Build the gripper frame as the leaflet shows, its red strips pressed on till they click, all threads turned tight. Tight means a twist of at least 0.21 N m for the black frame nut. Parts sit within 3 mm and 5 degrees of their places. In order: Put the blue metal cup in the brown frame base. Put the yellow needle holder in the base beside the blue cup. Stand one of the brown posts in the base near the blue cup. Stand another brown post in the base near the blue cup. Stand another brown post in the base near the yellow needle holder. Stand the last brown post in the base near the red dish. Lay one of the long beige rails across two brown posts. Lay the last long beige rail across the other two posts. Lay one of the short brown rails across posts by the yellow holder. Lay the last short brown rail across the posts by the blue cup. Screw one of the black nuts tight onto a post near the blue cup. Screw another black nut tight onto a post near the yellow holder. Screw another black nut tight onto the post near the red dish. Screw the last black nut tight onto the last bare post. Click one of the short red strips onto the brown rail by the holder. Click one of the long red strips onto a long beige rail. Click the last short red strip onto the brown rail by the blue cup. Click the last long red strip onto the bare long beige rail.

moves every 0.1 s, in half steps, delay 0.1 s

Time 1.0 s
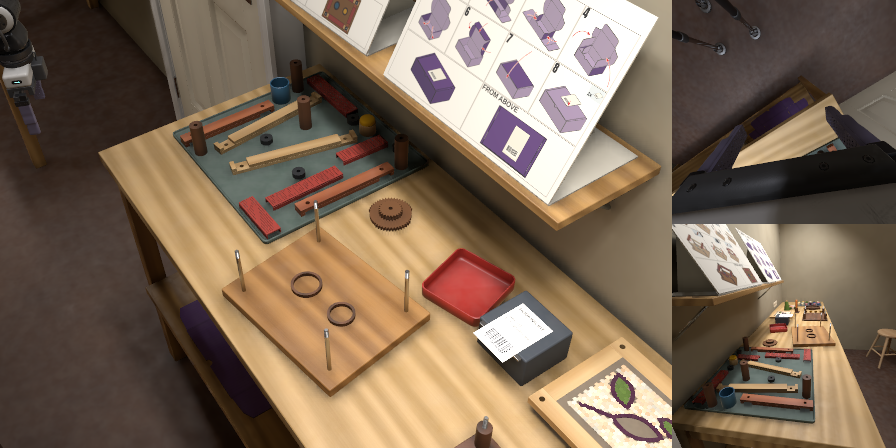C545 R336747578500600500482500598110e248702558

hold
B503500502
B511500508
B522501515
B534501523
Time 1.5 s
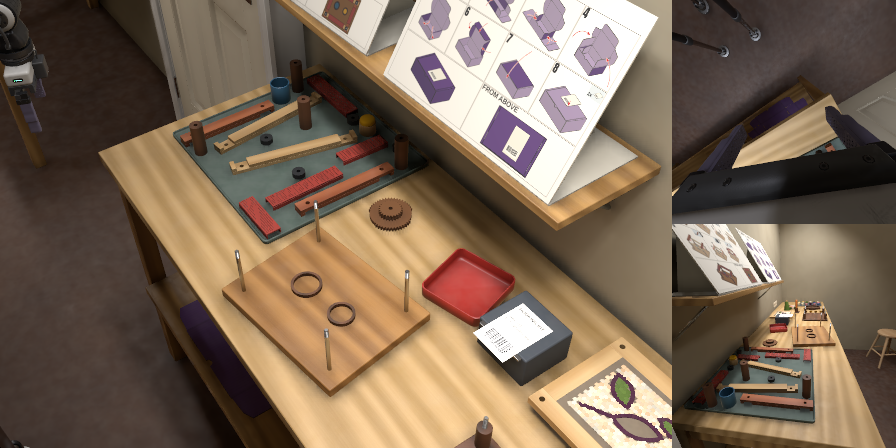C545 R337747580501600500481500598110e249702559

B545502530
B553502536
B560503541
B565503544
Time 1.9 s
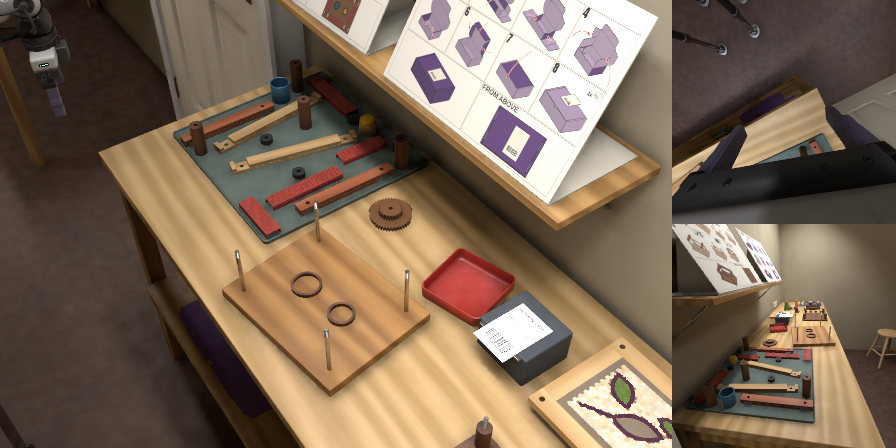C545 R346747593500600500472500596110e259702564

B568503547
B569504547
B568504547
B565504545
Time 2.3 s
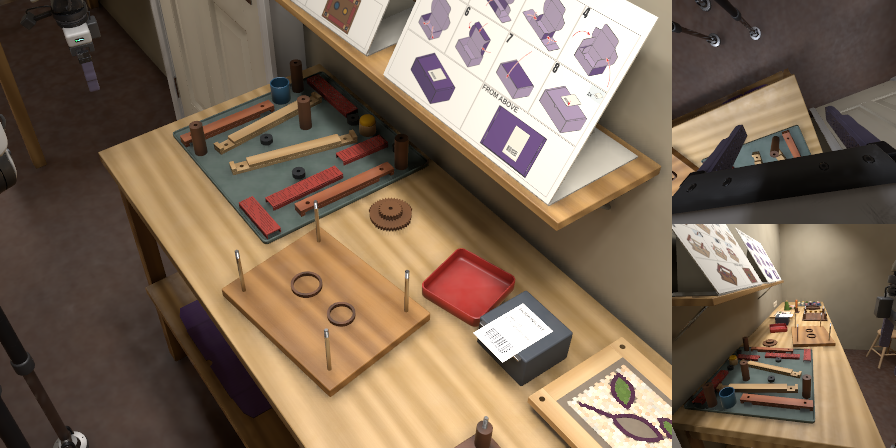C545 R356747615500600500459500591110e273702574

B560503542
B554502537
B546502531
B537501525
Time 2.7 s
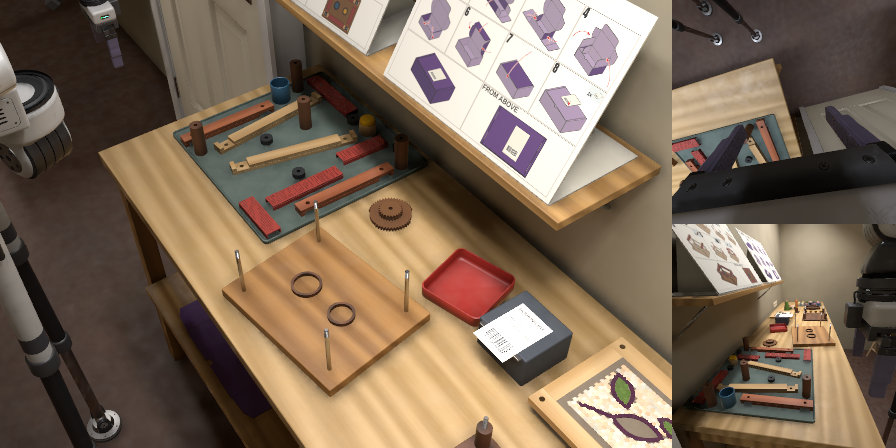C545 R363747634500600500449500586110e286702584

B526501518
B514500510
hold
hold
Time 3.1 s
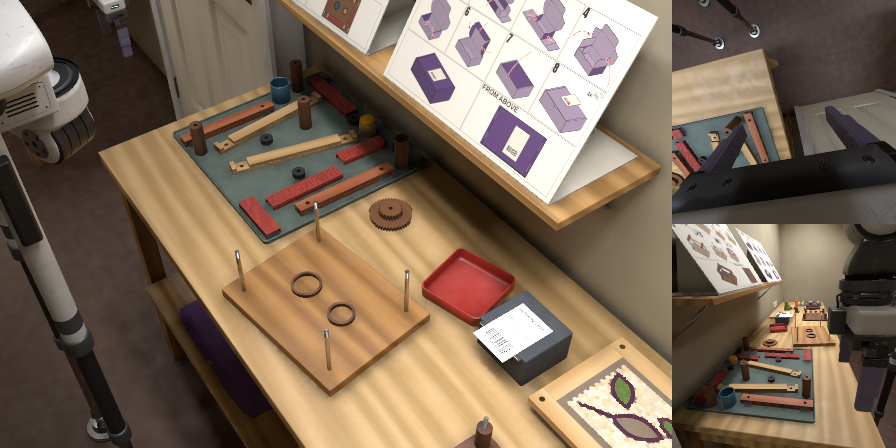C545 R364747642500600500445500583110e291702590

hold
hold
hold
hold
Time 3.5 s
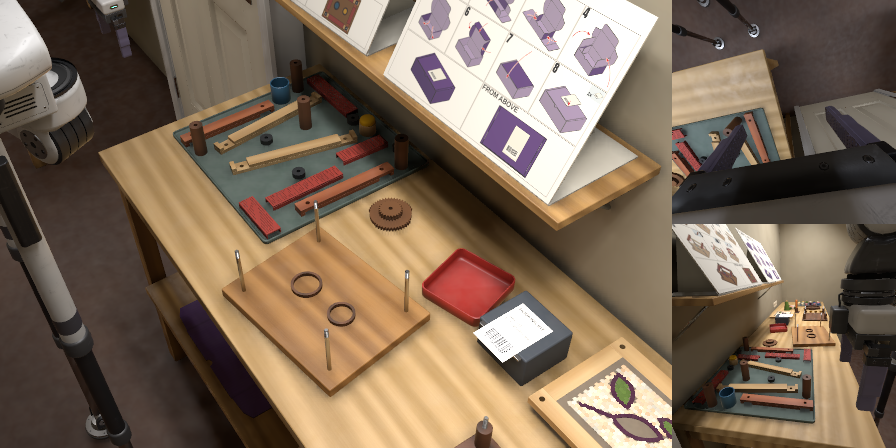C545 R364747642500600500445500583110e291702589

hold
R500488500500498500460
R503474501498492501460
R510466501494472506460
R516468499492452510462e535450518
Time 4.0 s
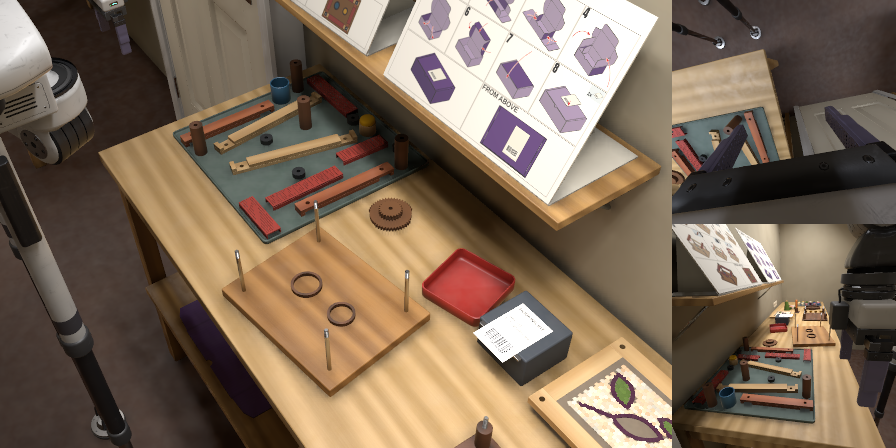C545 R364745642500600500443500582102e291701590

R523472500489440512500e540446520
R531474500487438510500e542466530
R539482502486438508500e540494541
R544490503485440507500e540500541
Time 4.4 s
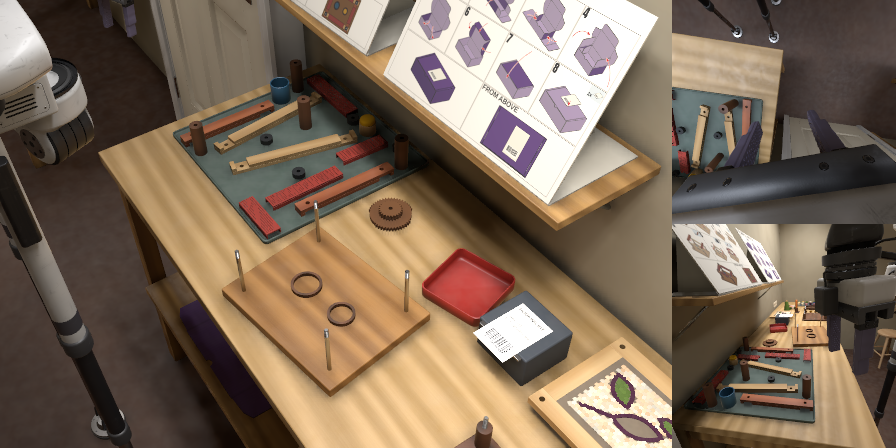C545 R369738642494599491416500554064e299692594

R552500503486440504500e539492532
R554506504486438504500e541488528
R560514505485438502500e539494528
R564522508484440501500e535502530
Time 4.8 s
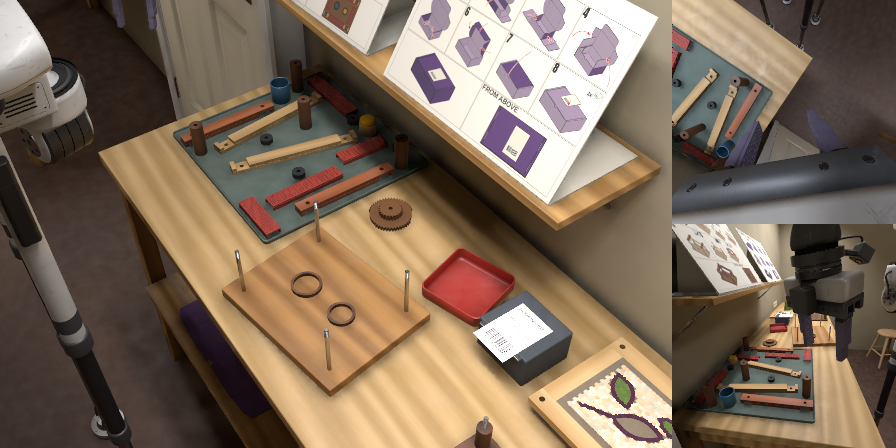C545 R379738642497598479401500512064e308691602

R567528510485440498500e531508528
R570536510485438495500e522532531
R576542512487438494500e516552533
R579548514488438491500e516548530
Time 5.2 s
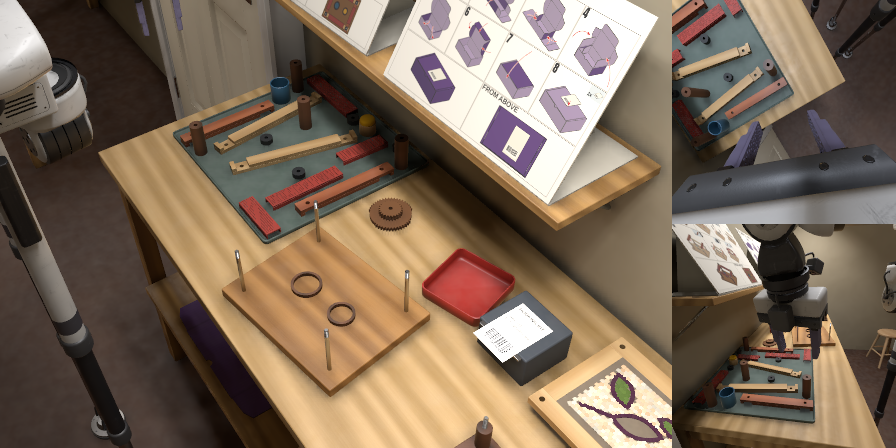C545 R393743644510595469405500469064e315693608

R582554517488438491500e517536523
R583556519489438490500e517530520
R586560522491440489500e517532520
R589562525492440486500e516532518
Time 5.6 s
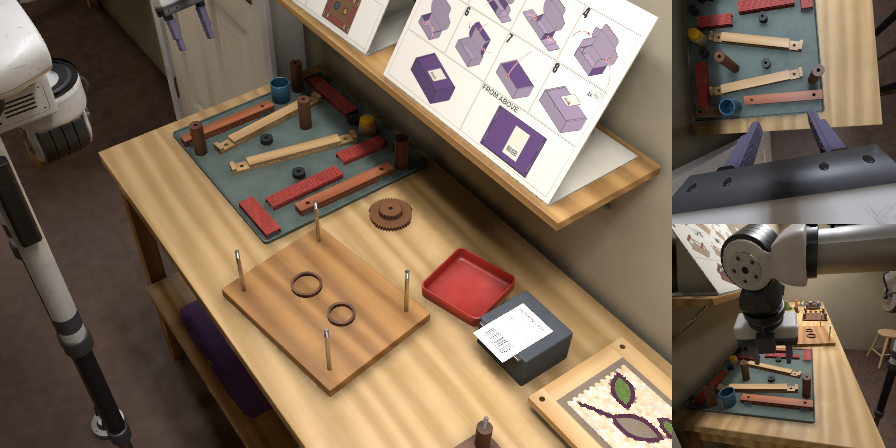C545 R411754647530590469428500431064e319702614

R590564527493438485500e518530517
R587566530495438484500e516526514
R587564530497438483500e524518516
R587562533499438484500e536496516
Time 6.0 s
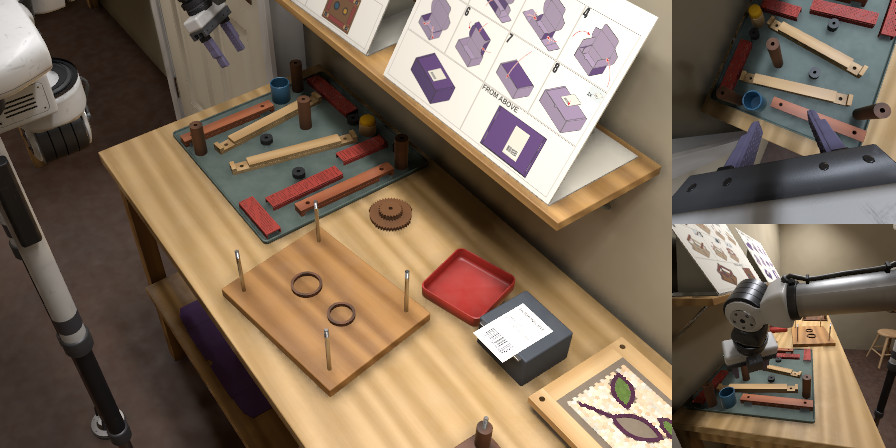C545 R429767653549585481465499406064e323708618

R582560534500438486500e547478515
R576554535502440485500e558462513
R562544527503458489500e561470514
R548536520503478493500e552484512
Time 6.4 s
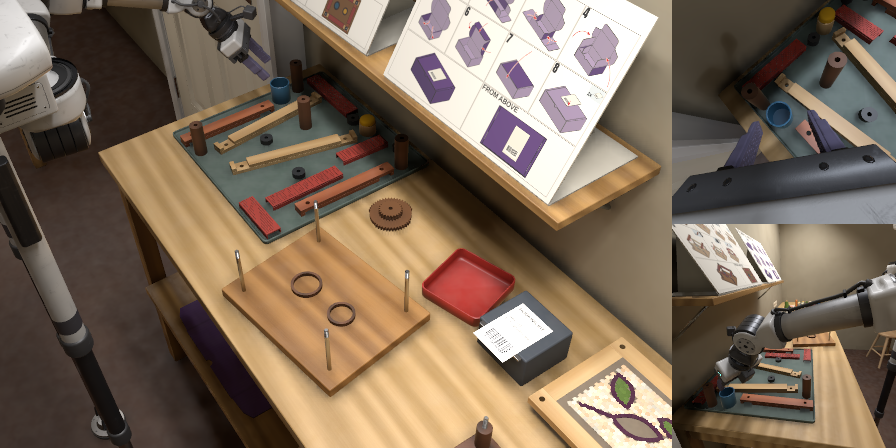C545 R447780660561579504508499400064e332705621

R525532513
R509528504502496499500
R501518502
hold
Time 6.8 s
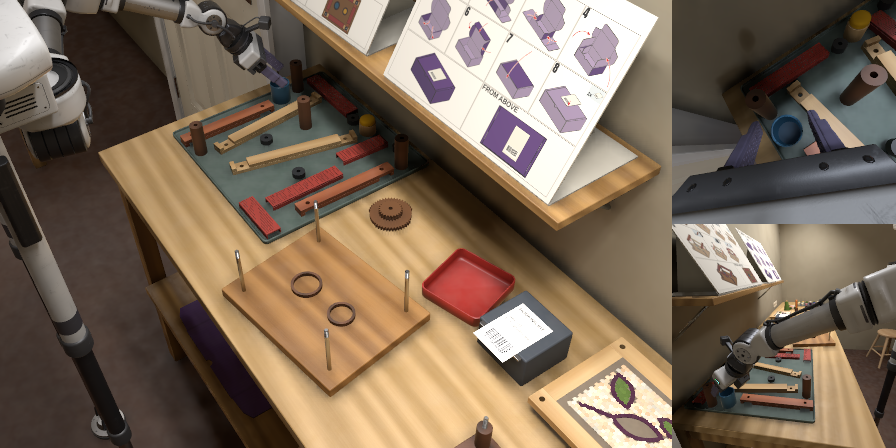C545 R453787662563577512518500402064e340705623

hold
hold
hold
R498514501
R498530501502502499500
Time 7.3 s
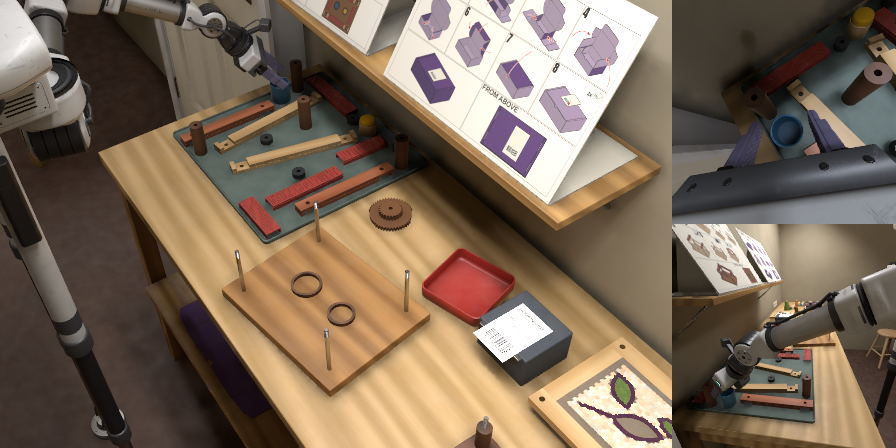C545 R453788662563577512519500402064e340705623

R500540500
R502538499
R502532499
R500524500
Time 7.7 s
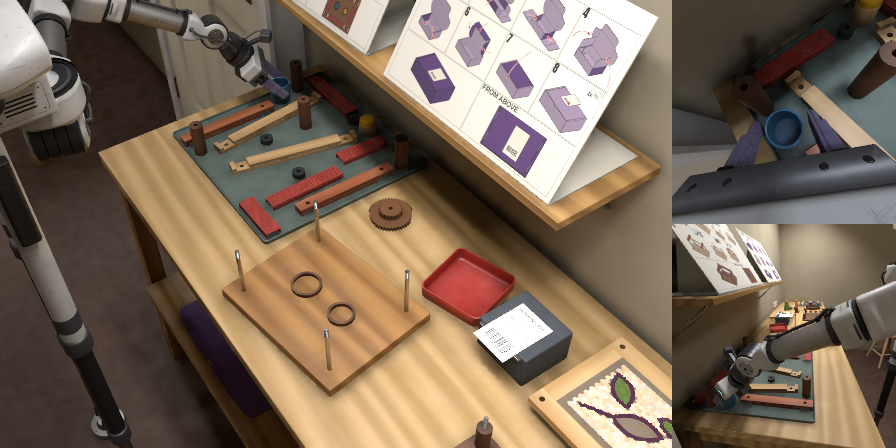C545 R453796663563576512518501402064e341709624

R500512500
R500504500
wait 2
R498500501500500500479
hold
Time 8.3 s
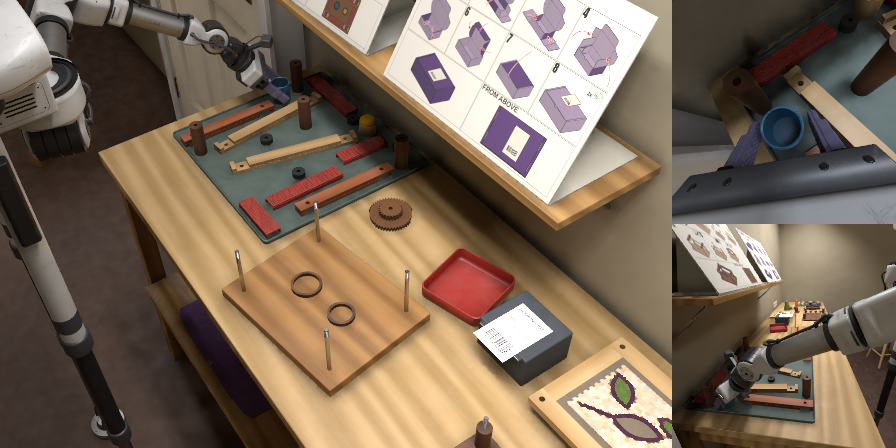C545 R453798663564576512518501402064e342711625

hold
hold
hold
hold
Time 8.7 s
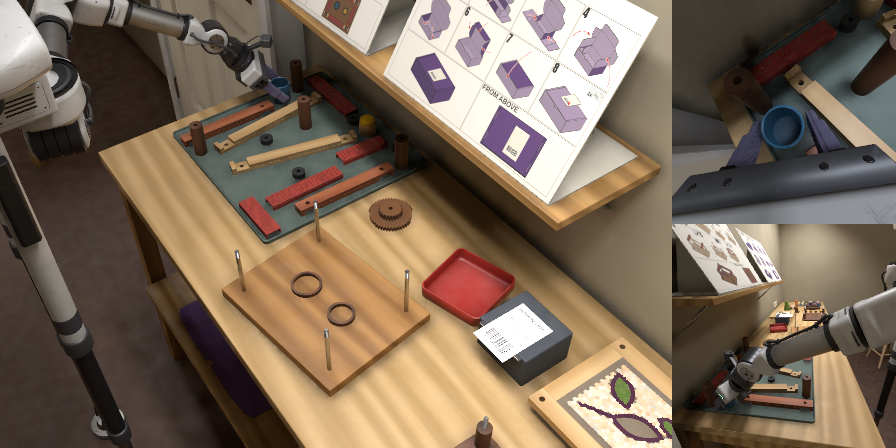C545 R453798663564576512518501402053e342711625

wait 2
R500496500
R500480500
R500464500
R500458500
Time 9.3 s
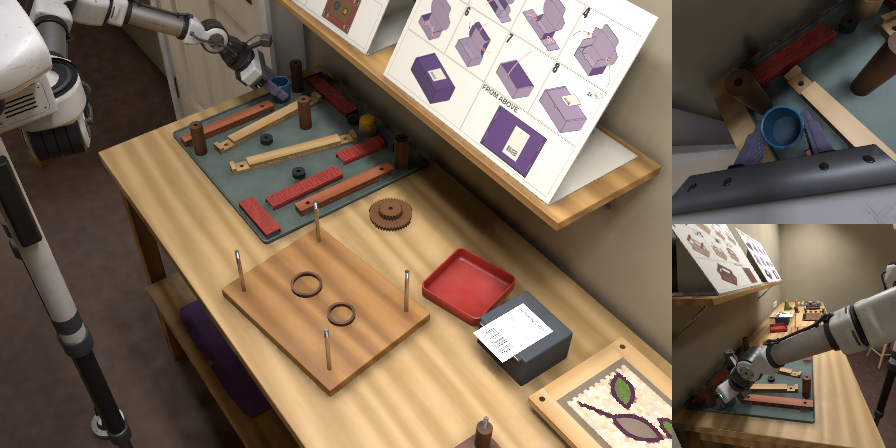C545 R453797663564576512518501402047e341710625

R502464499e499472494
R500478500e500480496
R500492500e499494498
Re497502499
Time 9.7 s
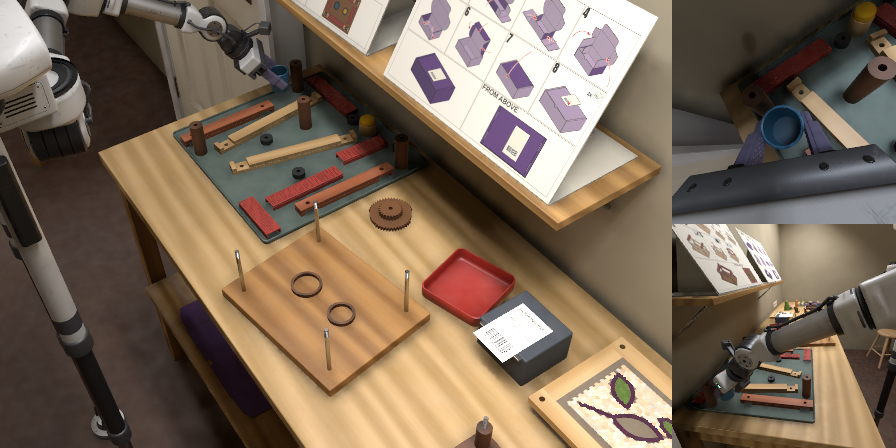C545 R453789663563576512518501402047e341706623

hold
R500496500
R501486497
R502474492
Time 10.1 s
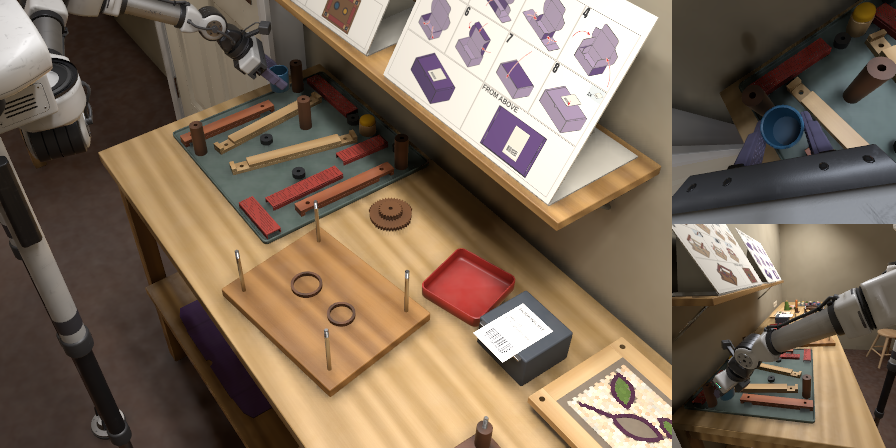C545 R453789663564576512518501402047e340706623

R503472467500510500500
R506474437500520500500
R508474410500526500500
R509472390500528500500
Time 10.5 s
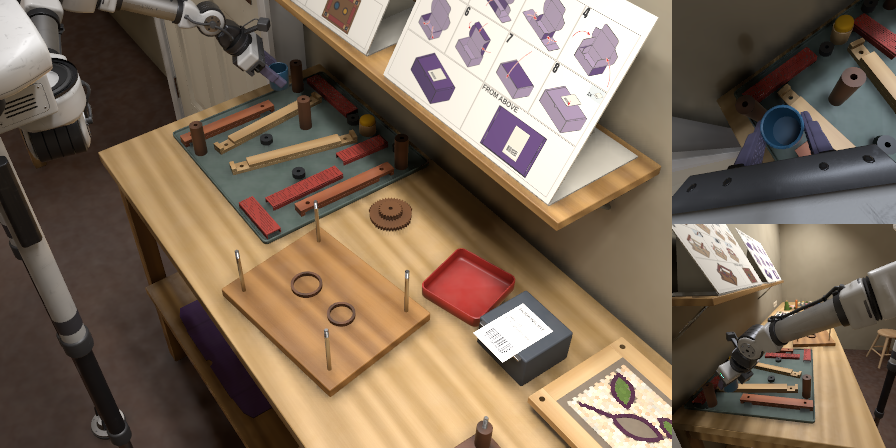C545 R454784656564576508511501401047e338703622

R509472382500528500500e486476490
R510472380500528500500e492476491
R509474382498528501500e497478492
R509474382497528499500e503480493
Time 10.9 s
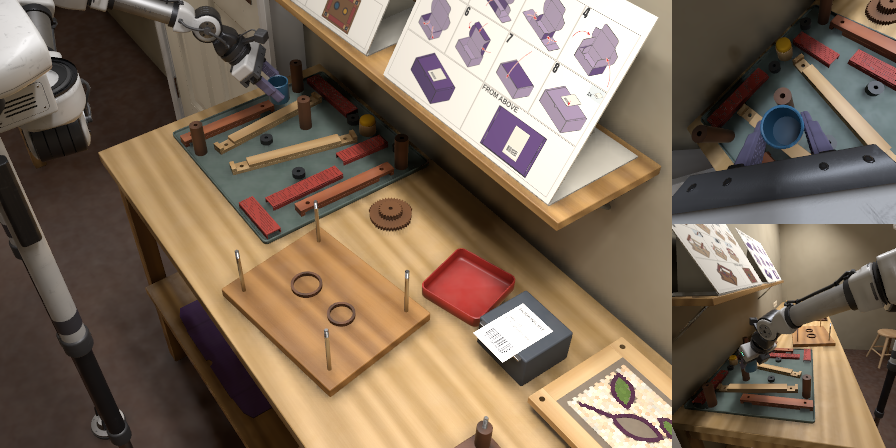C545 R455778632564576496491502400047e335698620

R509476382499528498500e508480495
R510478380500528500500
R509480379498528501500
R510480380498528501500
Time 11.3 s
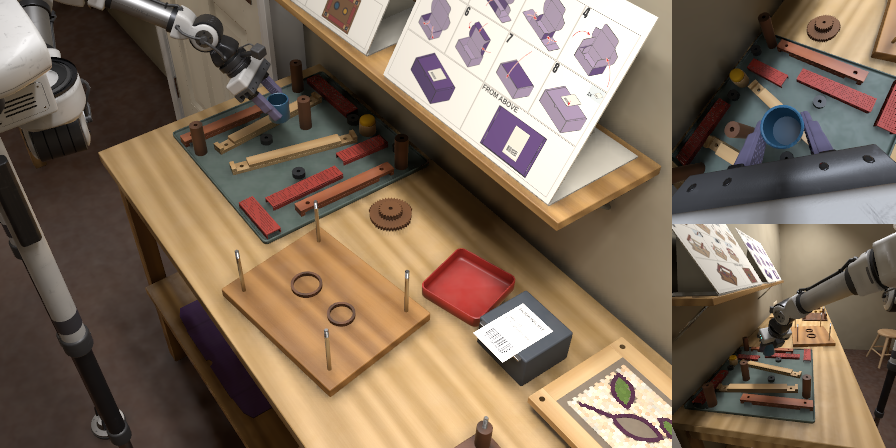C545 R457773607562576483472501404047e337693619

R509482382500528500500
R510484380500528500500e543478501
R509488379500530500500e552480500
R509490379500530500500
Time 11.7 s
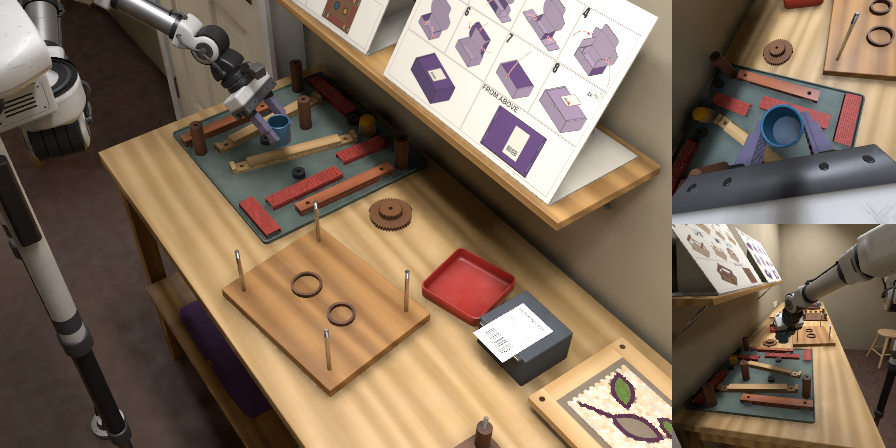C545 R459770582557577471453501412047e344689619

R510492380500530500500
R513494381498532501500
R515498380498534501500
R515502380500536500500e597506501
